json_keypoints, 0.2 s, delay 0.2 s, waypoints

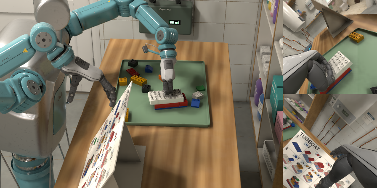R 368 -392 320, 0 0 -100, 100 0 0, 96, tips 15 -12 123, 21 106 124, 4 106 125. L 555 77 46, 0 -1 -100, -19 98 -1, 0, tips 18 -40 104, 19 -52 106, 7 -43 74. Base. Camera 620 -1457 1036, -9 84 -54, 100 10 -1
{"right": {"points": [367.8, -392.4, 440.1, 310.0, -392.4, 320.1, 426.0, -392.3, 320.2], "thumb": [15.0, -12.0, 123.1], "index": [21.2, 105.6, 124.3], "middle": [4.0, 106.3, 125.3]}, "left": {"points": [554.7, 78.8, 166.1, 553.0, 87.0, 46.0, 556.9, 67.4, 46.2], "thumb": [17.6, -39.6, 104.4], "index": [19.3, -52.0, 106.0], "middle": [6.7, -43.1, 73.9]}, "base": [0.0, 0.0, 0.000]}

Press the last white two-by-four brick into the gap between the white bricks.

{"right": {"points": [369.6, -391.6, 440.5, 311.7, -391.6, 320.4, 427.7, -391.5, 320.5]}, "left": {"points": [552.5, 80.9, 170.0, 551.0, 87.1, 49.8, 555.0, 66.9, 50.4], "thumb": [17.6, -42.4, 106.2], "index": [18.7, -52.6, 108.0], "middle": [6.7, -43.1, 74.0]}, "base": [0.0, 0.2, 0.000]}
